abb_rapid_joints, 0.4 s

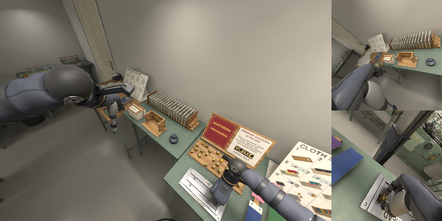R joints -13 48 -16 111 68 -89 -108, 254 -297 902, 9 -10 -99, -66 74 -14, 6, tips 15 33 124, 15 63 125, 7 45 63, -10 43 55, -22 42 50. L joints 99 48 -74 129 72 -97 77, 458 144 1319, 0 0 -100, -100 0 0, 96, tips 15 12 123, 21 -106 124, 4 -106 125, -13 -107 122, -28 -104 102. Torso joints 896. Base. Camera 135 -8 1617, 76 -7 -65, -10 -100 0
T_ROB_R: MoveAbsJ [-13.2,48.1,-15.8,110.9,68.0,-89.5,-108.3], vmax, fine, tool0;
T_ROB_R: g_MoveTo 5.9;
T_ROB_R: Set_thumb [15.0,32.7,124.2];
T_ROB_R: Set_index [15.2,62.6,125.3];
T_ROB_R: Set_middle [6.8,44.7,62.6];
T_ROB_R: Set_ring [-10.4,43.4,55.4];
T_ROB_R: Set_little [-22.2,41.9,50.5];
T_ROB_L: MoveAbsJ [98.5,47.5,-74.1,128.6,71.7,-97.2,77.3], vmax, fine, tool0;
T_ROB_L: g_MoveTo 96.0;
T_ROB_L: Set_thumb [15.1,12.0,123.1];
T_ROB_L: Set_index [21.1,-105.7,124.2];
T_ROB_L: Set_middle [4.0,-106.2,125.3];
T_ROB_L: Set_ring [-12.5,-106.9,121.5];
T_ROB_L: Set_little [-28.1,-104.4,102.2];
Set_torso [895.7];
Set_base [0.0,0.0,0.0];

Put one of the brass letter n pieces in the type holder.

T_ROB_R: MoveAbsJ [-10.7,47.3,-15.7,103.6,75.0,-92.2,-114.0], vmax, fine, tool0;
T_ROB_R: g_MoveTo 0.0;
T_ROB_R: Set_thumb [16.2,44.9,120.7];
T_ROB_R: Set_index [17.2,51.6,121.7];
T_ROB_R: Set_middle [6.7,44.9,63.3];
T_ROB_R: Set_ring [-10.6,43.7,55.3];
T_ROB_R: Set_little [-21.7,41.9,50.4];
T_ROB_L: MoveAbsJ [98.5,47.6,-74.0,128.7,71.7,-97.2,77.3], vmax, fine, tool0;
